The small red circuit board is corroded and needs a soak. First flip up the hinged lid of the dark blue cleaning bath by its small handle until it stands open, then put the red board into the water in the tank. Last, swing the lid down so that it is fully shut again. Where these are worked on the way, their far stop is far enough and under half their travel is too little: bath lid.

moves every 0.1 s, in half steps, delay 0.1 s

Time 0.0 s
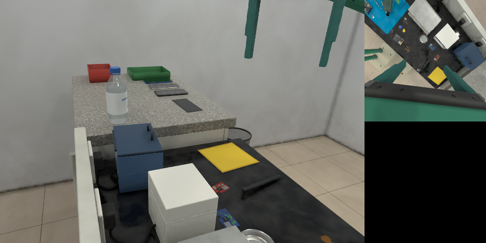C524 R552519376498600494414502551128e586469469

hold
R490506507501498502500
R478514518501492506500
R457526534502486512500
R437536548503480519460
R422546558505474522460
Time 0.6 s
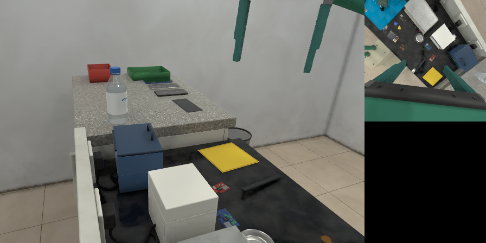C524 R545523381492600495410495544113e586471472

R418550563506472524460
R417552561506472524460
R417552561504472525465
R415554557504472525500
R415554557504474525500
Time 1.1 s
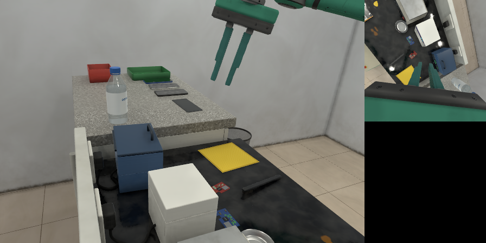C524 R523537398473596495405474519024e590480483

R416556555505474527500
R417560552505472527500
R418562547504472525500
R419566544504472525500
R427566533506474524500
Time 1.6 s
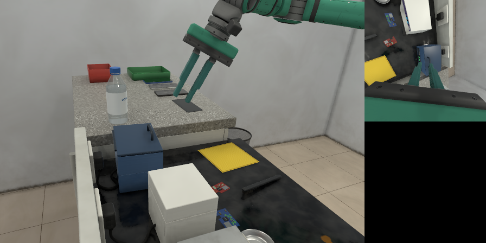C524 R500553411454588489412453494024e594493493

R438560523504478521500
R452550511502482517500
R466540504500488513500
R481524498500492509500
R493510499
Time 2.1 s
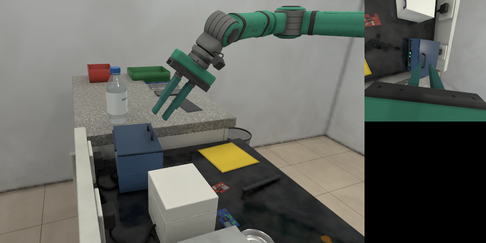C524 R487567415444581483422441478024e595505496

hold
hold
R500502500
R492510497
R484520495
R480528492500498500500
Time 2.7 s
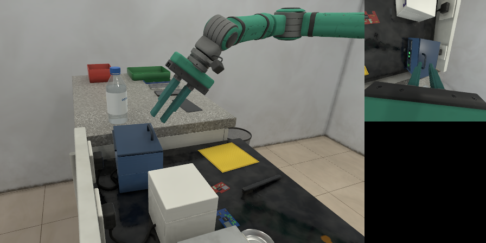C524 R486568416443580483423440477024e595507496

R478530493
R481526494
R487520496
hold
R498502501
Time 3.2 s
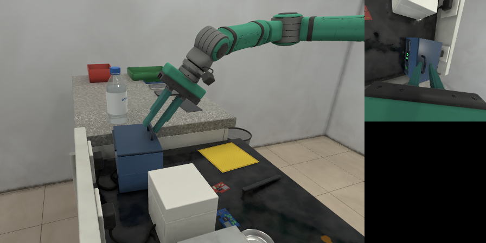C524 R481576414443580482423441476024e593511492

hold
R500500500500500500485
hold
hold
R500500500501500502497
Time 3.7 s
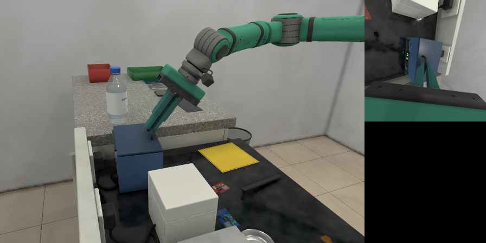C524 R481576414443581482423441476008e592511492

hold
R500500500500498500500
hold
R500498500500498500504
hold
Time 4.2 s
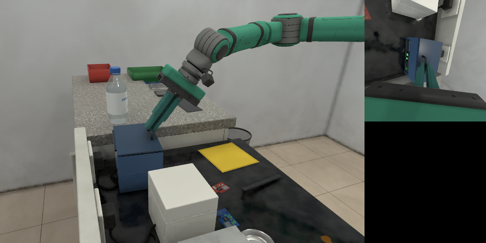C524 R481576414443580482423440477007e593511492

hold
R500500500500500500497
hold
hold
R492484497502500499500
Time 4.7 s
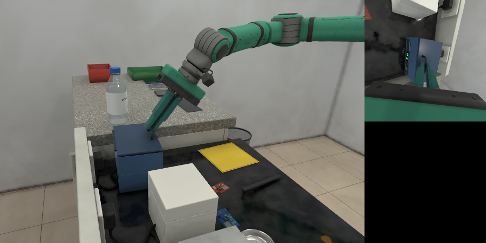C524 R481576414443580482423440476008e593511492

R487466496503500496500
R476452492502498495500
R465448489501498493504
R457446486503500492500
R451452485503500494500
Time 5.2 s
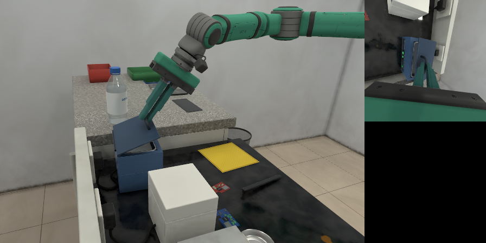C524 R476567412447583483421444475010e589505486

R449458484503500494500
R450464485503500494500
R452468486502500495500
R458474488
R460482487
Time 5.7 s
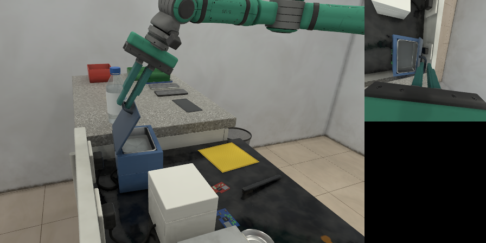C524 R464557409453587485417450474012e580498468

R460488487
R457494486500500504500
R455498487499500507500
R455504487499502507500
R458506488498502505500
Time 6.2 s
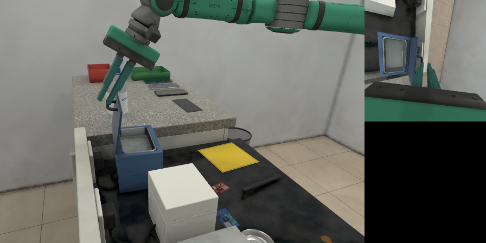C524 R452554405452586484418449474012e576498452

R465508489498500505500
R473508491
R484506495500500504500
hold
hold
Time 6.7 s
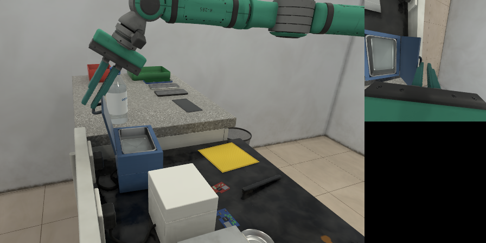C524 R444556402449584483420446475012e574500437

hold
hold
hold
R503482501
R511464503499502498500
R532454506496506497500
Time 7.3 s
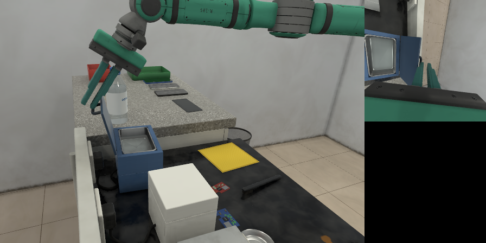C524 R444555402448584484420445475012e574499439

R553456506494510497500
R574470509490516494500
R594490503484522490500e528496611
R604510505479526486500
R606524501479528486540
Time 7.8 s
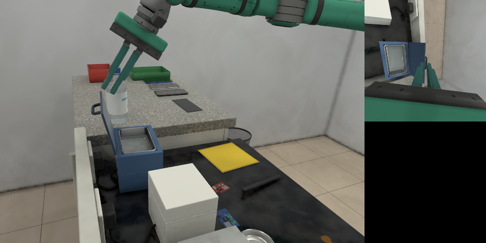C524 R459546403449585484416447489012e579494463

R605534498479528486540
R602542497479528486526
R599548496481530485500
R597552492481530485500
R594556490479528486500
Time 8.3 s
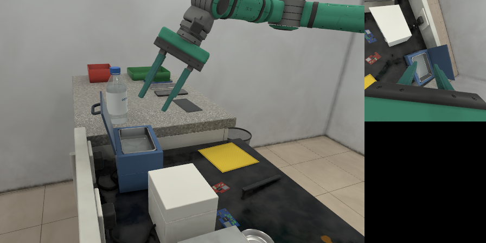C524 R487555403454587481412458522055e588498485

R592558491479528486500
R589562490479528486500
R585564490479528486500
R581568487481528485500e528568528
R579572486481530485500e527574522
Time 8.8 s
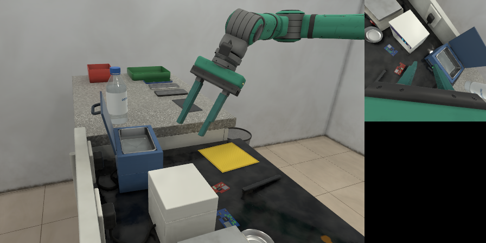C524 R511571400458588476418475551055e596510497

R571578486482530487500
R564580485480528488500
R552578482483524489500
R536574486486522489500
R519560488490516494500
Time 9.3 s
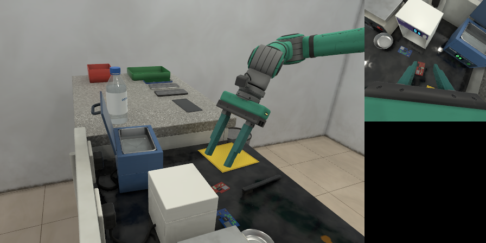C524 R529591396461588472433495574055e604531501

R505546493
R500528496
R499512498
R498502501500500500500
hold
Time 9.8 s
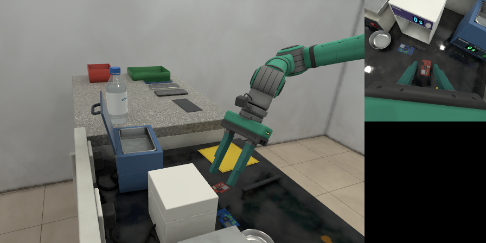C524 R532602394462587470438500579055e607540500

R500498500
R497504499
R493516499
R491526500
R490530498
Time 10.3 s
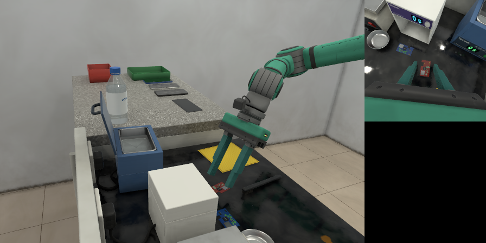C524 R530604394462588470438500579055e607540499

R493528499
R497522499
R498514501
R497510499
hold
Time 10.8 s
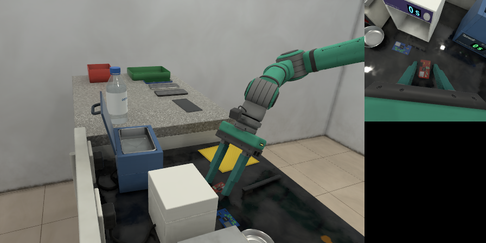C524 R529610394462588470438500579055e607544498

R500504500500500500476
hold
hold
hold
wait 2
R499486498500500500504
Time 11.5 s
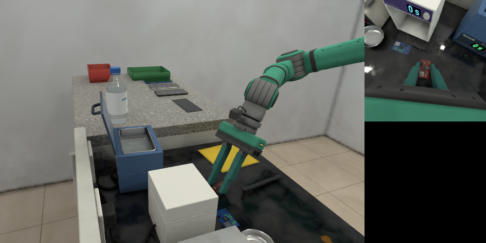C524 R529610394462588470438500579035e607544498

R497466499
R494436501500504500500
R490416503500508500500
R483402506500512500500
R475396508500516500500
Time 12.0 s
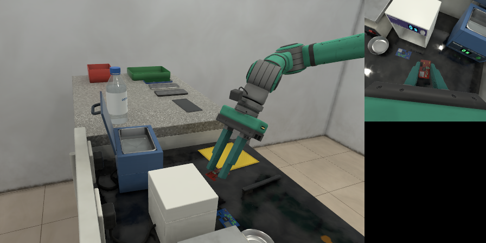C524 R528598394461587471441500581035e605538498

R463396512500516500500
R451400514500516500500
R438408519500516500500
R428418522500516500500
R416436525500514500500
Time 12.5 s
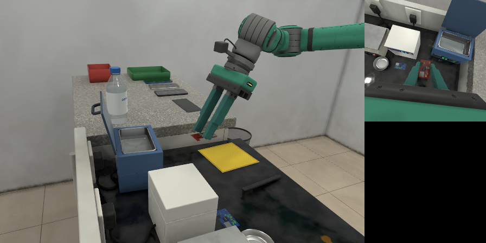C524 R514569398457588478455500589035e597522496

R406452528499514503500
R398474530499516503500
R394496530501516502500
R396524529501514502500
R406546526500512504500
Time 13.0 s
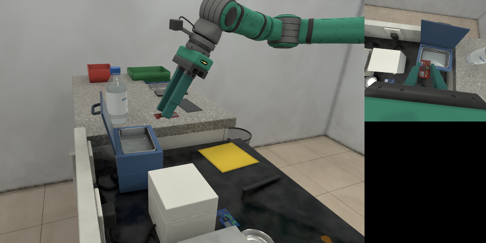C524 R488561406455588484467501594035e589513486

R421570521
R436584515
R455588510
R473582505501500502500
R486568503
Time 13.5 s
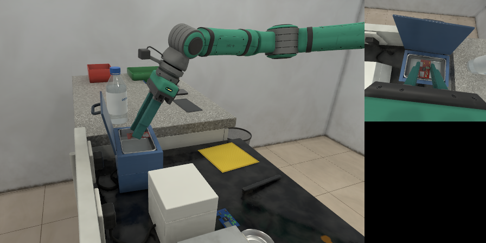C524 R471579410454587485471501596035e585520475

R495558498
R497544499
R500532500
R499518503
R498510501500500500525
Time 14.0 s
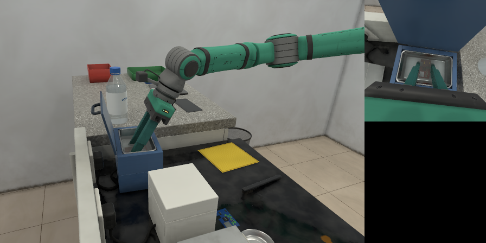C524 R469593410453587486471500596035e585527472

R500506500
hold
hold
hold
hold
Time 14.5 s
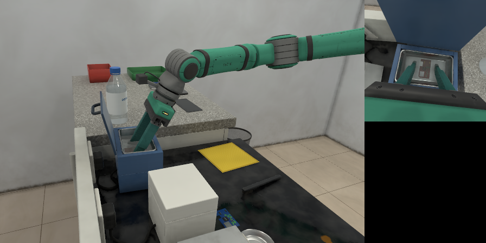C524 R469594410453587486471500596060e585528472

R500482500
R500464500500500500524
R497440499
R495420498
R489406497499500503500
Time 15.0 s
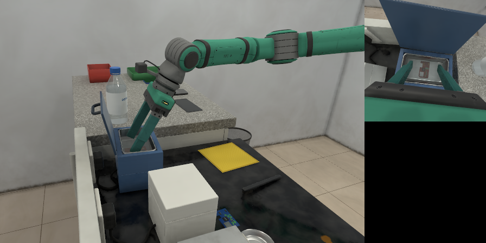C524 R469585410453587486471500596084e584524472

R484402495498500505500
R476400492498500505500
R468404490499500507500
R454410485497500508500
R443420482497500508500
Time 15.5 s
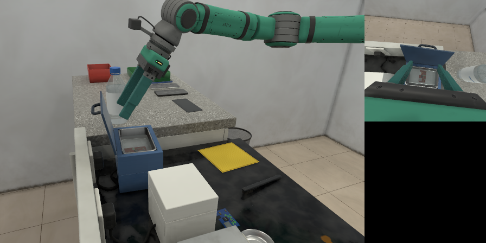C524 R463561409449585485471500596084e582511470

R431444479497500508500
R425472478497500508500
R439508482
R460532487500502504500
R478538496
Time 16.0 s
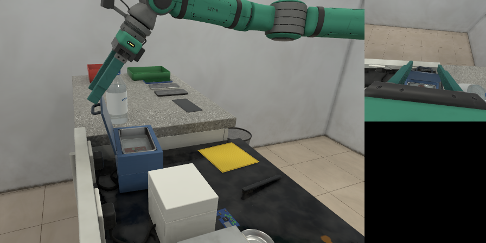C524 R447550403445581482470501596084e576503451

R490530498
R496516502
hold
hold
R516496505
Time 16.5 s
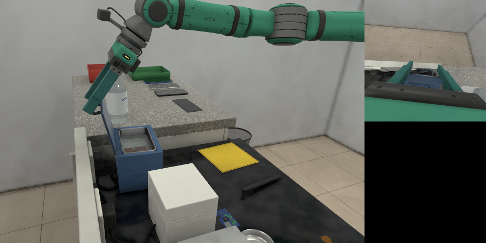C524 R444556402443581483471500596084e575506446

R533492512
R548492518
R556496516e523518583
R564504519
R569512521
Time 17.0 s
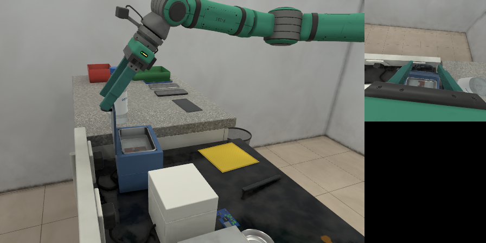C524 R453554405443580484472499596084e579508462

R570522522
R569534521
R564546519
R556554516
R546560515
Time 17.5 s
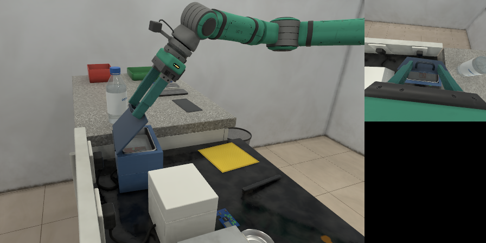C524 R473563411443580483472500596084e588515482

R535564511
R523558506
R513548504
R505534502
R503526501
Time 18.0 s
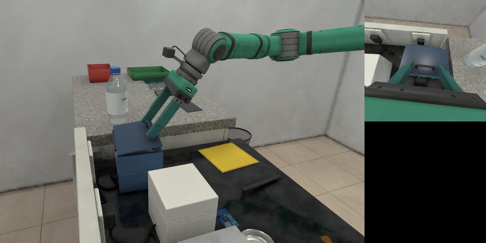C524 R479577413443580483471500596084e593525489

hold
hold
R508490503500500500500
R516476505
R528454510
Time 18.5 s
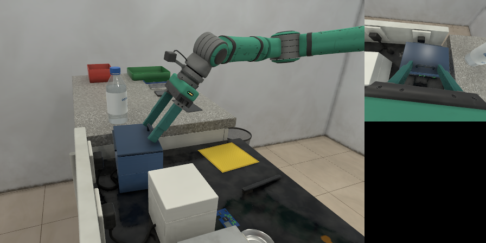C524 R481578414443580483471500596084e594526489

R538442512
R545434513
R546432515
R543440514
R538450512
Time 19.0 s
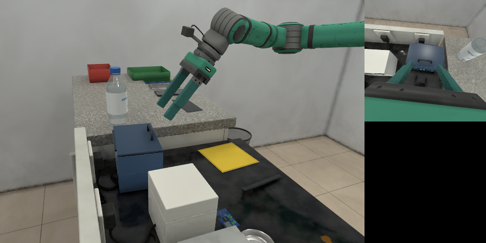C524 R492562417443580483472500596084e598519498

R530462509
R521474505
R511488503
hold
R500500500
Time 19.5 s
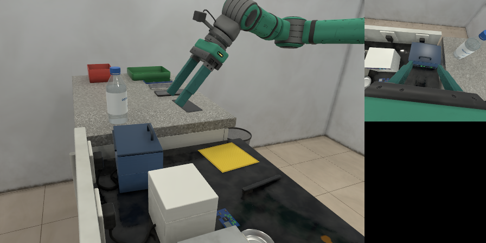C524 R498555419443580483471500596084e601515503

hold
hold
hold
hold
hold
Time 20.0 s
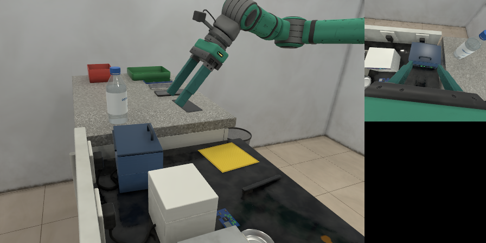C524 R498555419443580483471500596084e601515503

hold
hold
hold
hold
hold
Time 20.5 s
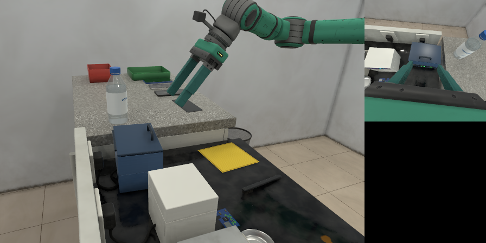C524 R497555419443580483471500596084e601515503

hold
hold
hold
hold
hold
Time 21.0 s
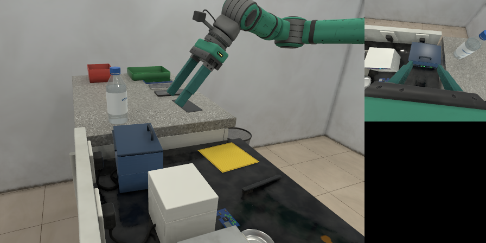C524 R497555419443580483471500596084e601515503

done
